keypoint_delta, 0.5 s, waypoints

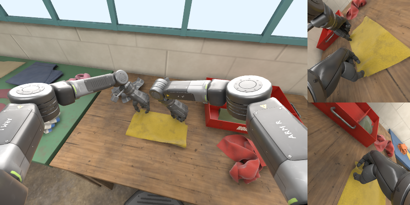R 129 564 392, 0 100 0, 98 0 -22, 12, tips 15 27 124, 16 66 125, 6 43 74, -10 40 65, -22 39 59. L -65 564 434, 0 100 0, -98 0 22, 15, tips 15 -26 124, 16 -69 124, 6 -43 74, -10 -40 66, -21 -39 59. Base. Head 4 46. Camera 1379, 0 75 66, 100 0 0

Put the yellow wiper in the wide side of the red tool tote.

R493501498511501497487501503t503528491i503475491m500500494r500500494l501501496 L506501496515501497486501503t502472491i504528491m500500495r500499495l501498496 B500500500 E500500
